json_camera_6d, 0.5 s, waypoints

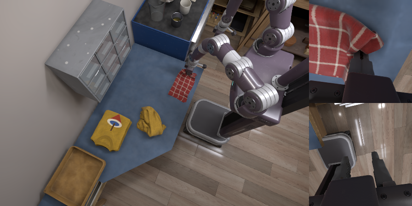R 447 -460 1255, -1 32 95, 42 -86 30, 44. L 267 -232 1331, 0 33 94, 42 -86 30, 4. Base. Camera 1957, 0 -33 -94
{"right": {"position": [0.447, -0.460, 1.255], "rotation": [-0.908, -0.398, 0.129, 0.418, -0.858, 0.297], "gripper": 0.044}, "left": {"position": [0.267, -0.232, 1.331], "rotation": [-0.909, -0.392, 0.142, 0.417, -0.857, 0.303], "gripper": 0.004}, "base": [0.000, 0.000, 0.000]}

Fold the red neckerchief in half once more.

{"right": {"position": [0.447, -0.460, 1.255], "rotation": [-0.908, -0.398, 0.130, 0.418, -0.858, 0.297], "gripper": 0.044}, "left": {"position": [0.270, -0.239, 1.336], "rotation": [-0.909, -0.391, 0.142, 0.416, -0.858, 0.302], "gripper": 0.007}, "base": [0.000, 0.000, 0.000]}
